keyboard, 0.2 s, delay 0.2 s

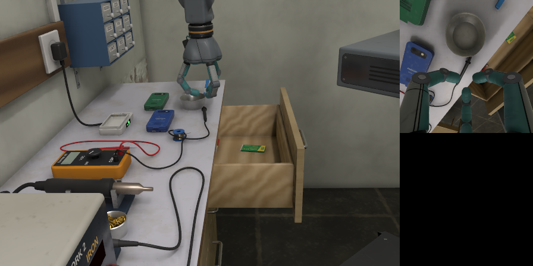R -7 314 978, 0 100 2, 100 0 -7, 27, tips 0 -21 133, 18 11 133, -19 11 133. Camera 552, -3 39 92, 100 7 0

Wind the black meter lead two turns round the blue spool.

> a1 f18 k1 q2 x1
